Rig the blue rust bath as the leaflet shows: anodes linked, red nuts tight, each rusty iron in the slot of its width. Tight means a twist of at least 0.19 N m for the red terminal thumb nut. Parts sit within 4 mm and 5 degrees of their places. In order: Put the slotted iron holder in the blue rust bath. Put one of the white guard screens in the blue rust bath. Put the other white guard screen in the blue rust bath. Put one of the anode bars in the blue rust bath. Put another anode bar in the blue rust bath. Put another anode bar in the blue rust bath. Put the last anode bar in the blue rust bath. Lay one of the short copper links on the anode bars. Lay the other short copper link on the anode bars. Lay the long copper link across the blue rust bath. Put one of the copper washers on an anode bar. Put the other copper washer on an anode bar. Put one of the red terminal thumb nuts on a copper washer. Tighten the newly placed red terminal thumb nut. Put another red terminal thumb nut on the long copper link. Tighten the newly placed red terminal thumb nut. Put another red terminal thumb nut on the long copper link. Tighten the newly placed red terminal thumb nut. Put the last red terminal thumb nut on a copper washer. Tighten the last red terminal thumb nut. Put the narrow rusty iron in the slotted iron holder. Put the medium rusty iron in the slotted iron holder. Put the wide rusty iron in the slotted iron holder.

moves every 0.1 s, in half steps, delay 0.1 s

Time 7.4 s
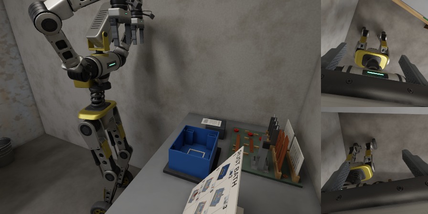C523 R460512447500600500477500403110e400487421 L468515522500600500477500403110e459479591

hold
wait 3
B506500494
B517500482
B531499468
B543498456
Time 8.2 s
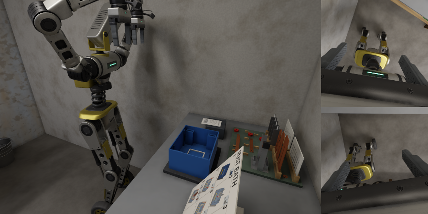C523 R460511445500600500475500403110e400487421 L470515520500600500475500403110e463479588

B552498447
R500502497 L502500496 B559497440
R499500499 B562496436
B562496436
B560497438
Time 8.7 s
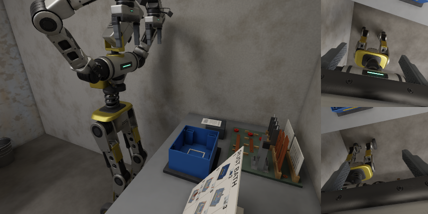C523 R470512424500600500456500410110e405487413 L495515496500600500456500410110e501479565

B554497444
B546498452
B535498464
B522499476
R498498503 B509500489
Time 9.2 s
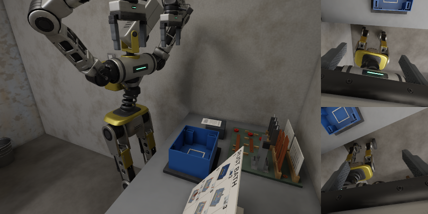C523 R475512403500600500439500421110e409487405 L513515468500600500439500421110e533479535

L497498505 B501500495
R500498504 L499500506 B499500492
B500500484
B500500476
R498502499 B500500469
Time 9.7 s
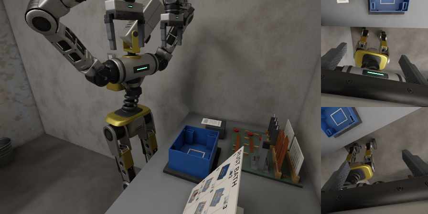C523 R472512401500600500436500424110e407487406 L513515464500600500436500423110e536479530

B501500462
L498498499 B501500456
R501500498 B500500450
B500500445
L497500501 B500500439
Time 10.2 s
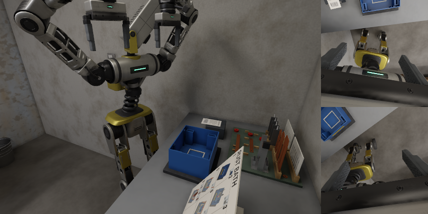C523 R457512399500600500425500434110e393487414 L507515455500600500425500434110e539479517

B500500434
B500500430
R498500500 B500500427
B500500424
B500500421
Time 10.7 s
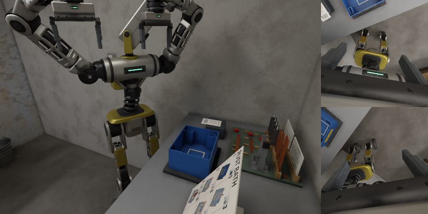C523 R431512401500600500411500455110e373487432 L494515443500600500411500455110e541479495

B500500418
B500500417
B500500416
B500500416
B500500417
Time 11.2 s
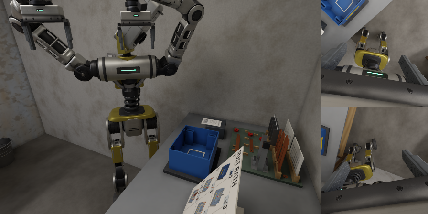C523 R402512413500600500401500485110e356487460 L474515433500600500401500484110e535479468

B500500418
B500500419
B500500422
B500500425
B500500428
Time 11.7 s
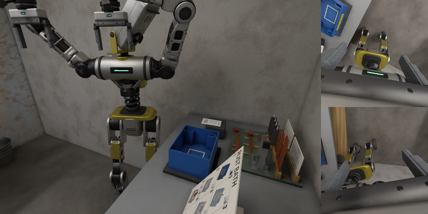C523 R378512433500600500401500516110e348487491 L453515430500600500401500515110e521479445

B500500432
B500500437
B500500442
B500500447
R501500499 B500500453
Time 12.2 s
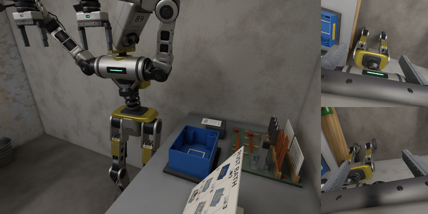C523 R363512454500600500408500540110e349487518 L436515432500600500408500540110e505479429

B500500460
B500500466
B500500473
B500500480
L501500498 B500500487
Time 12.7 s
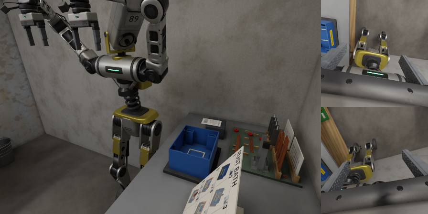C523 R358512467500600500415500553110e353487533 L426515436500600500415500553110e494479423

R501500498 B500500494
hold
hold
hold
hold
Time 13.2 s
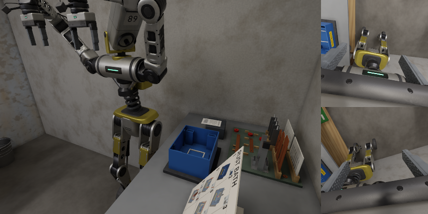C523 R357512469500600500416500555110e354487535 L425515436500600500416500555110e493479422

B497500500
B486500500
B471500500
B459500500
B457500500
B466500500
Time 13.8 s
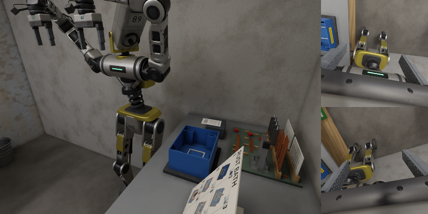C523 R363512478500600500416500555110e360487544 L430515445500600500416500555110e498479431

B483500501
B497500507
B503500519
B502500535
R503498500 B501500549
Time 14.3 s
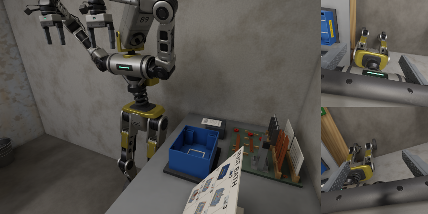C523 R368512483500600500415500553110e364487549 L437515452500600500415500552110e505479439

B500500560
L501500498 B500500567
B499500570
R503500500 B499500569
B500500564
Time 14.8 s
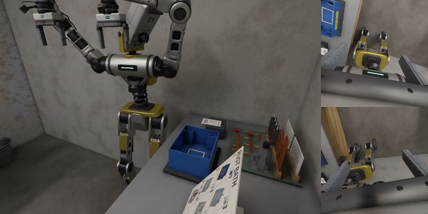C523 R378512462500600500405500532110e359487525 L452515447500600500405500532110e522479450

B500500555
B500500544
R497500502 B500500529
B500500514
R497500502
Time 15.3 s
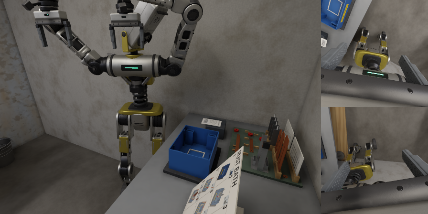C523 R391512447500600500401500514110e359487505 L466515447500600500401500513110e533479462

hold
hold
L500500500
hold
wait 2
L504498495
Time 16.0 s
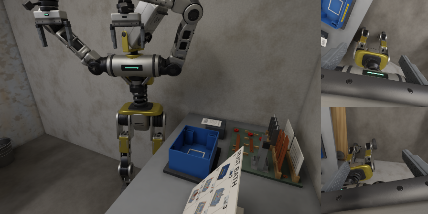C523 R390512447500600500401500513110e359487505 L466515447500600500401500513110e534479463

L508496486499498503500
L518494474498496508500
L525492463497494511500e532520484
L534492451498492513500e540526478
L544492439496490514500e547532478
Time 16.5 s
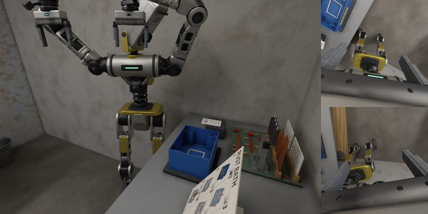C523 R391512447500600500401500513110e359487505 L470513440494600498401494509110e538481461

L557494429495486516500e555538479
L569500423495482516500e562546479
L584506417495478516500e566554484
L597516411495474516500e571562488
L612526410495470516500e572568494
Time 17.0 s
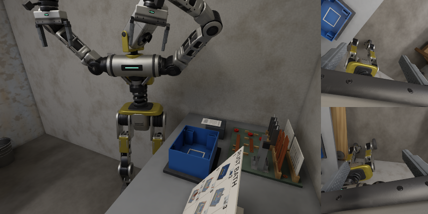C523 R390512447500600500401500513110e359487505 L489514420480598492402479494110e553493456

L629538414496466514500e573574503
L644552422499462510500e573580512
L656566431499458507500e570580523
L667578446500456504500e567582534
L675592464504458503500e562582546
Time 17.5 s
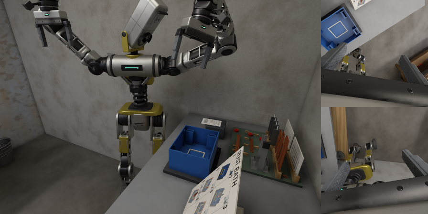C523 R391512447500600500401500513110e359487505 L527527399474595482413468461110e573513458

L677602481505462502500e555580554
L677612502506466499500e547578556
L674614524509468495500
L669612548510470494500
L660608569513474490500
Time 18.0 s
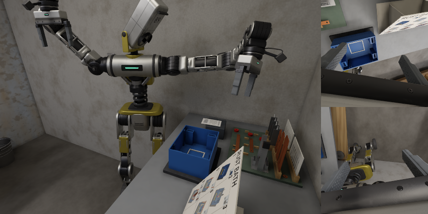C523 R391512447500600500401500513110e359487505 L575557399480596480431472433110e587535473

L648600585514474488500
L633588595514476488500
L617574599515480489500
L601560599515482489500
L582548594515484489500e502506556
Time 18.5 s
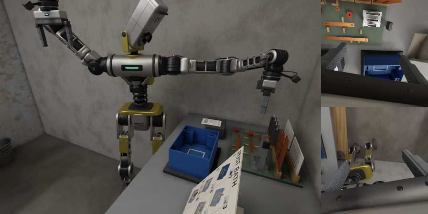C523 R391512447500600500401500513110e359487505 L612581424492599490446487417110e592546493

L565536583513486490500e498504549
L550526568511490491500e499500535
L534518549509494495500e498502524
L519510530505496497500
L507504512
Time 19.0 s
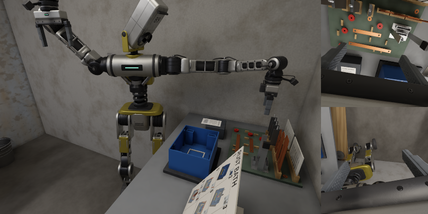C523 R391512447500600500401500513110e359487505 L626589443499600500454500411110e592547505

hold
L500500500
hold
L500502500500500500460
L500520500500500500460
L501548502500500500460
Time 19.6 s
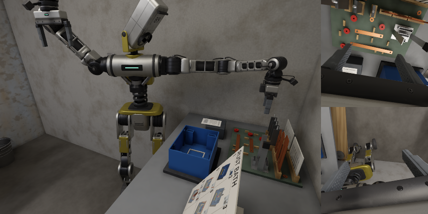C523 R391512447500600500401500513110e359487505 L627590444500600500455500411076e591548506

L501576502500498500460
L500594500499498498468
L500602500e501510497
L500604500e501510490
L500604500e503508480
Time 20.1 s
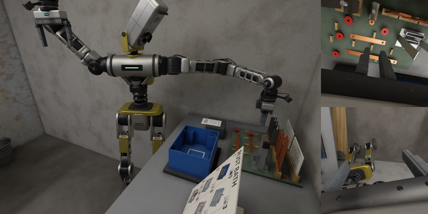C523 R390512447500600500401500513110e359487505 L627613444500600500456500410020e591549507

L498602501e503504473
L499584498e503500469
L501562502
L500534500
hold
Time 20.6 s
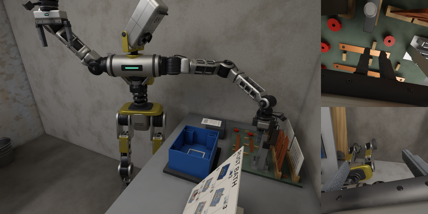C523 R391512447500600500401500513110e359487505 L627635444500600500455500410020e592549500

hold
L500500500
hold
L500506500501500502497
L500520500501502502497e499492482
L500534500e502490467
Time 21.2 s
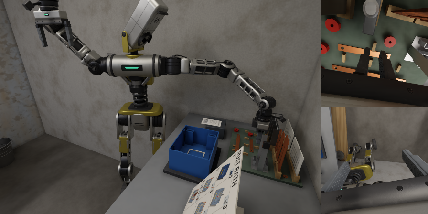C523 R391512447500600500401500513110e359487505 L627637445500600500456500410017e592549499

L499538503e501488465
L501532502e499494469
L500524500e498498476
L500516500e499498482
L500508500
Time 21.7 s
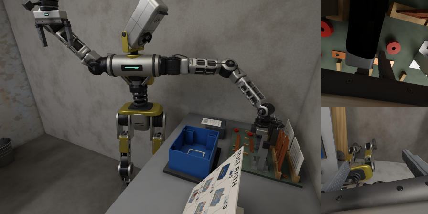C523 R391512447500600500401500513110e359487505 L627645445500600500455500411017e592547490

hold
hold
L500500500500500500483
hold
hold
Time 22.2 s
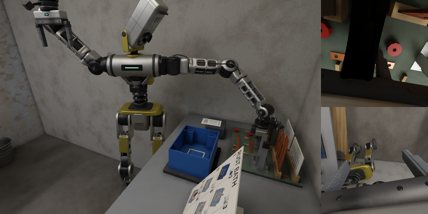C523 R391512447500600500401500513110e359487505 L627646445500600500455500411007e592547489

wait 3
L493500499
L485500497
L477500497
L470500496
L472500495
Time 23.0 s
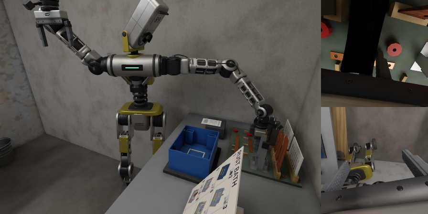C523 R391512447500600500401500513110e359487505 L625646445501600500456500410008e592547491

L471500493
L471500493e504492503
L471500493
L471500493
L471500493
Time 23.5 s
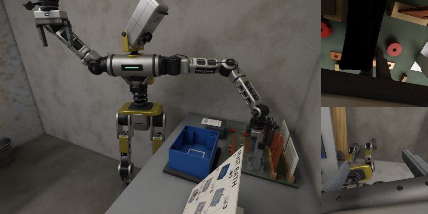C523 R391512447500600500401500513110e359486505 L620646444501600500456501410008e592546492

L478500494
hold
hold
L483500494
L479500491
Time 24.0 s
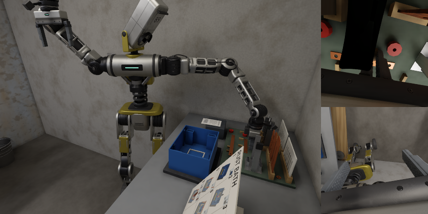C523 R391512447500600500401500513110e359486505 L618646443501600500456501410008e592545493

L479500491
hold
hold
hold
L494500497500502504500
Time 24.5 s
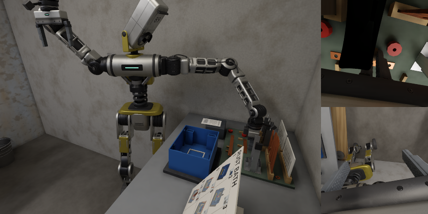C523 R391512447500600500401500513110e359486505 L617646443501600500456501410008e592545493

L499500498
L500500500499500503500
L500500500501500502510
hold
hold
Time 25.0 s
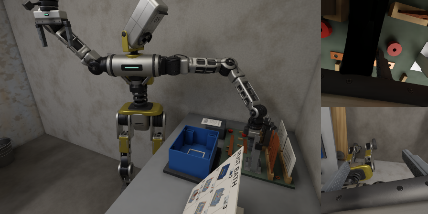C523 R390512447500600500401500513110e359487505 L617646443500600500456500410017e592545493

hold
L500496500
L500478500
L500454500
L500430500
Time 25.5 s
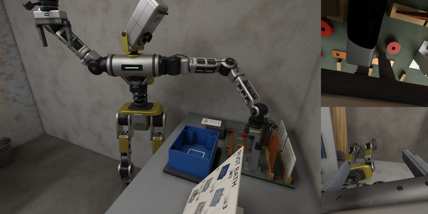C523 R391512447500600500401500513110e359486505 L617643443500600501456500410018e592545494

L499414498500500500514
L493404488
L488398475
L481402458
L475412443
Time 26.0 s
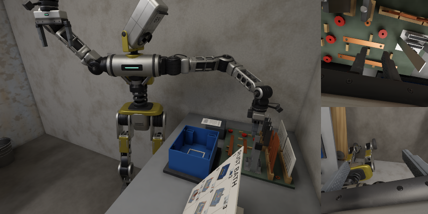C523 R391512447500600500401500513110e359486505 L616618439500600500456500410032e592543504

L469424428
L466432418
L462444411
L462456407
L461472405
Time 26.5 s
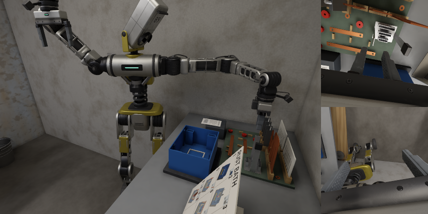C523 R391512447500600500401500513110e359486505 L607599418500600501456500410032e592543491

L461490410
L473516435
L487538468
L497530490
hold
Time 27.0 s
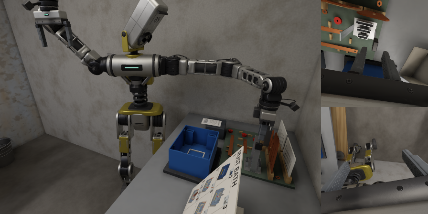C523 R391512447500600500401500513110e359486505 L600602402500600501456501410032e588544472

hold
hold
L500520500
L502540499498500501500
L502548499
L500544500
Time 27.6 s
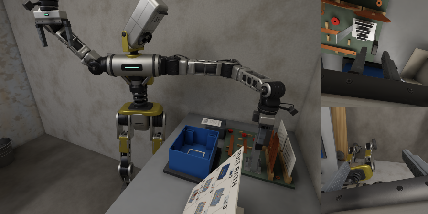C523 R391512447500600500401500513110e359487505 L600606401500600500456500410032e588545472

L500536500
L500524500
L500512500
L500504500
hold
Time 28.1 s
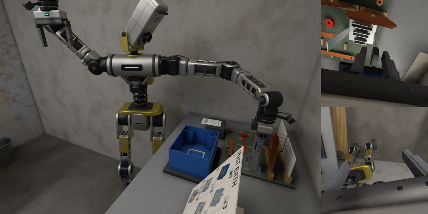C523 R391512447500600500401500513110e359486505 L600614401499600500456500410032e587547471

L500500500499500498468
hold
hold
hold
L500496500
L500480500
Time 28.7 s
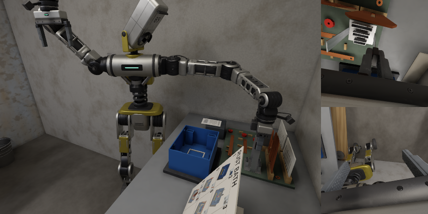C523 R391512447500600500401500513110e359486505 L600615401500600500456500410011e587547471

L500462500
L500456500
L500460500
L500474500
hold
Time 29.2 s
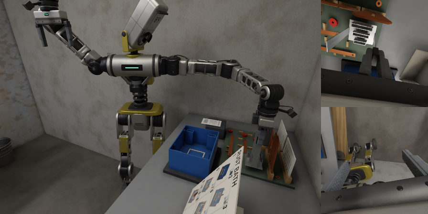C523 R391512447500600500401500513110e359486505 L600607401500600499456499410012e588545473

hold
hold
L497472502
L490444503
L472424507
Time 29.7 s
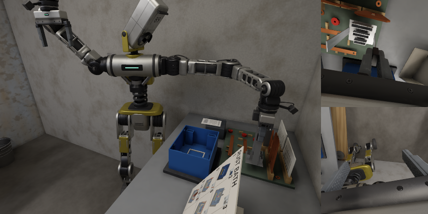C523 R391512447500600500401500513110e359486505 L600602401500600499456499410012e588545473

L454420512
L434430516
L418446521497500499500
L409460521
L405468523499500498500
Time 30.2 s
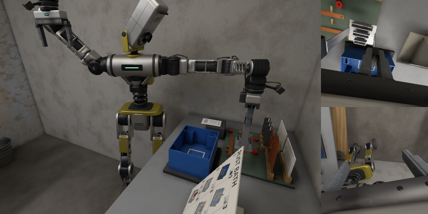C523 R391512447500600500401500513110e359486505 L584584405501600498456498410012e589542477

L403476524
L402482525497500499500
L401488523
Re500502500 L401496523e494494481
L399502524500502500500e492492473
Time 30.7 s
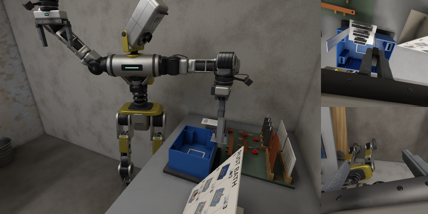C523 R391512447500600500401500513110e359486505 L558580412502600496456497410012e589542476

L401508523497502499500e490496469
L411526522499502498500e489500467
L428546519
L458564512
L484576504500500500500
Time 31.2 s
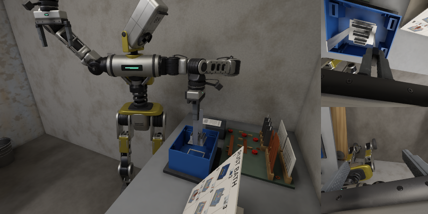C523 R390512447500600500401500513110e359487505 L535587417503600494455496411012e586541469

L499568503
L501552502
L500526500
L500506500
hold
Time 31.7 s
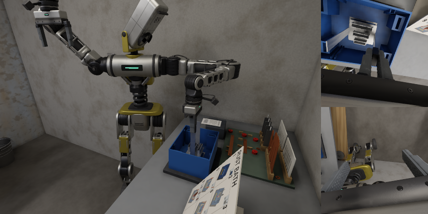C523 R391512447500600500401500513110e359487505 L534601417503600494455496411012e586545468

hold
L501514502
L501528502
L501530502
L499524503
L499518503
